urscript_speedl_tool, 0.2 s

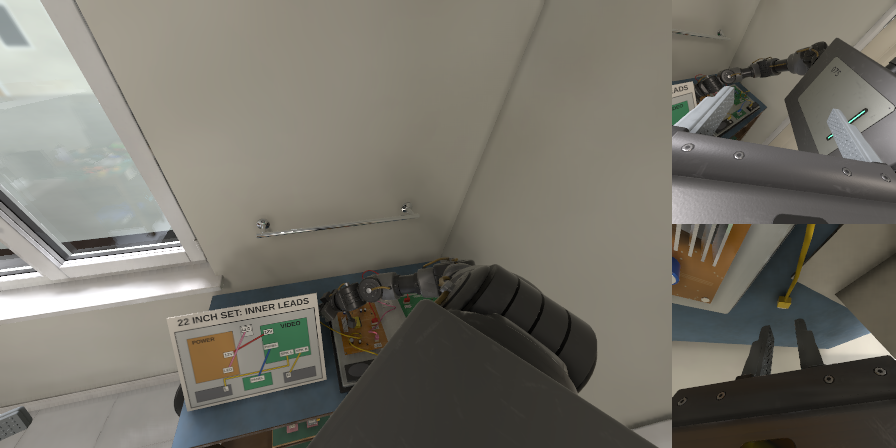R -65 790 478, -57 78 25, -47 -6 -88, 26. L -275 251 2, 86 7 51, 49 -38 -78, 110. Base. Head -46 38. Camera 856, 0 61 79, 100 0 0

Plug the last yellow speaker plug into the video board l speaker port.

speedl(in_tool([-0.006, 0.004, 0.056, 0.24, -0.13, 0.60]), a=5) # right
rq_move(195) # right
speedl(in_tool([0.000, 0.000, 0.000, 0.00, 0.00, 0.00]), a=5) # left
rq_move(0) # left
set_base([0.000, 0.000, 0.00])
set_head([0.00, 0.00])
